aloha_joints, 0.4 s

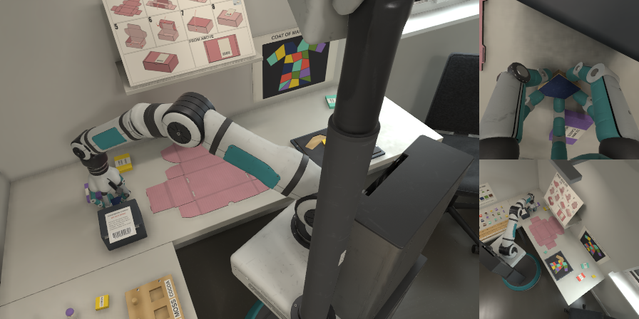R joints -25 58 62 0 59 -14, 687 291 816, 0 0 -100, 78 63 0, 38, tips 0 -30 147, 29 -10 147, 17 24 147, -13 17 147, -30 -10 147. Torso joints 619. Base. Camera -190 463 1688, 56 -48 -68, -69 -72 -6
[-0.433, 1.012, 1.089, 0.001, 1.037, -0.250, 0.24, 0.000, -0.030, 0.147, 0.029, -0.010, 0.147, 0.017, 0.024, 0.147, -0.013, 0.017, 0.147, -0.030, -0.010, 0.147, 0.619, 0.000, 0.000, 0.000]

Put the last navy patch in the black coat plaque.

[-0.431, 1.000, 1.081, 0.001, 1.057, -0.253, 0.14, 0.000, -0.026, 0.145, 0.023, -0.008, 0.144, 0.014, 0.019, 0.145, -0.010, 0.013, 0.144, -0.024, -0.008, 0.144, 0.619, 0.000, 0.000, 0.000]
